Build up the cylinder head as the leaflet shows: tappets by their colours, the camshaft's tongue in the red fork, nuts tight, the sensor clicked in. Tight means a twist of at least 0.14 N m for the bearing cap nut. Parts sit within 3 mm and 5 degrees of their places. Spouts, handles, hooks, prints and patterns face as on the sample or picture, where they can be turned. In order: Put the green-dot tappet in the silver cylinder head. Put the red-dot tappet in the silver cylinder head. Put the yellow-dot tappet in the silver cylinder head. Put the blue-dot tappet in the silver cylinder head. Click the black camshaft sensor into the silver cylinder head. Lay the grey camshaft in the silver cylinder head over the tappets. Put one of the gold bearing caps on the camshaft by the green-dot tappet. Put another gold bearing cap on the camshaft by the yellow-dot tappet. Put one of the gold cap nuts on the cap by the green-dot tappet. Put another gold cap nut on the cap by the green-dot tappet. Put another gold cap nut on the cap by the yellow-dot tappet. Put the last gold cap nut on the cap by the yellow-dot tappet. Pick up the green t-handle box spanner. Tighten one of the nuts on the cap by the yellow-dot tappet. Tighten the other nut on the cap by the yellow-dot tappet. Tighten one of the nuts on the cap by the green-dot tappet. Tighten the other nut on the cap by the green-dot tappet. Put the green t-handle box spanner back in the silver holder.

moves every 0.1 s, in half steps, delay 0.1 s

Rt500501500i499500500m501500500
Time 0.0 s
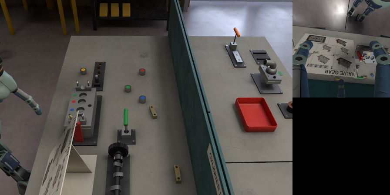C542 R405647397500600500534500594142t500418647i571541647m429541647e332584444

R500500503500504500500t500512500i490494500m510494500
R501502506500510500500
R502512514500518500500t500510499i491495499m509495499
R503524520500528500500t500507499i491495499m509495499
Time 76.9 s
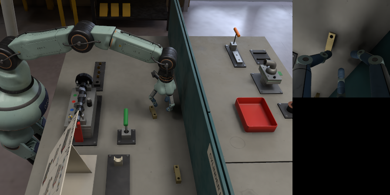C542 R528721487500600500600500507053t500466646i529517647m470517646e443644501

hold
R501500498
hold
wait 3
B500497500
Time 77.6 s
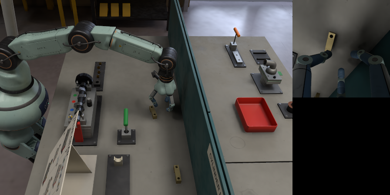C542 R528721486500600500600500506053t500466646i529517647m470517646e443645501

B500493500
B500489500
B500486500
B500482500
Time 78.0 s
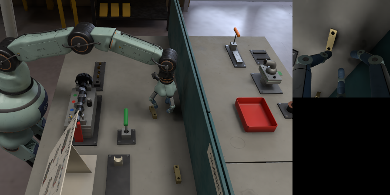C542 R528721483500600500600500506053t500466646i529517647m470517646e443644498

B500478500
B500475500
B501473500
B501470500
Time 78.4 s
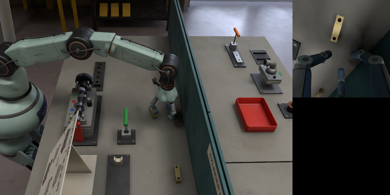C542 R529721473500600500600500506053t500466646i529517647m470517646e444644489

B500468500
B500466500
B500464500
B500462500
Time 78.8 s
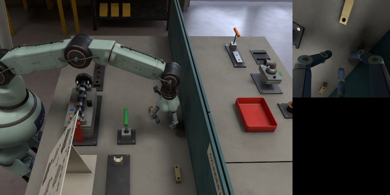C542 R530721459500600500600500506053t500466646i529517647m470517646e445644475

B500462500
B501462500
B501462500
B500463500
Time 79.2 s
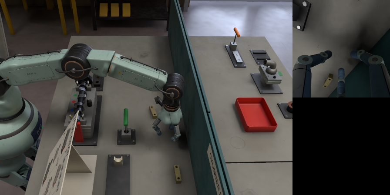C542 R531721442500600500600500506053t500466646i529517647m470517646e446644459

B500463500
B500465500
B500466500
B500468500
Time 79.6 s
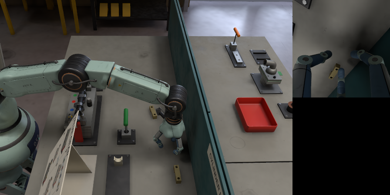C542 R532721426500600500600500506053t500466646i529517647m470517646e447644442

B501470500
B501473500
B500476500
B500480500
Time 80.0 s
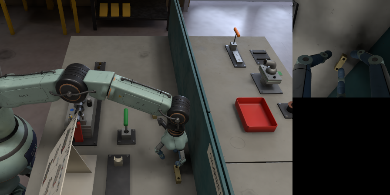C542 R533721413500600500600500506053t500466646i529517647m470517646e448644429

B500483500
B500487500
B500491500
B500494500
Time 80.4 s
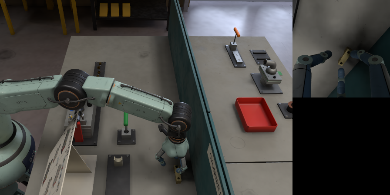C542 R533721406500600500600500506053t500466646i529517647m470517646e448644422

hold
hold
hold
R500512503
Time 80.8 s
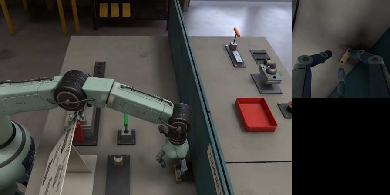C542 R533721406500600500600500506053t500466646i529517647m470517646e448644420

R499522504500498500500
R498524503
R499518502
R500510500
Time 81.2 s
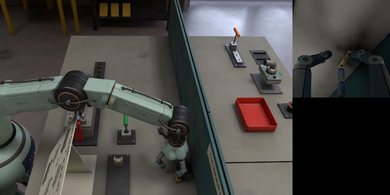C542 R533725406500600500600500507053t500466646i529517647m470517646e449645420

hold
hold
R500506490t500494500i506503500m495503500
R500512483499498502500t500482500i516509500m485509500
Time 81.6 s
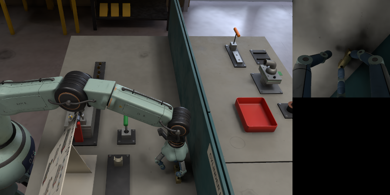C542 R533726406500600500600500507053t500466646i529517647m470517646e449646420

R500524483t500481500i516509500m484509500
R500532490i512507500
R501530496
R498524499
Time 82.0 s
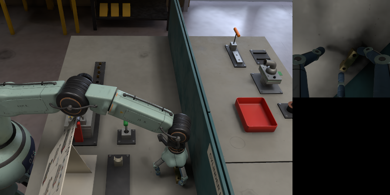C542 R533731403500600500600500508089t500447647i545526647m455526647e450649419

R500514500
hold
R500500500
hold
Ri491495500m509495500
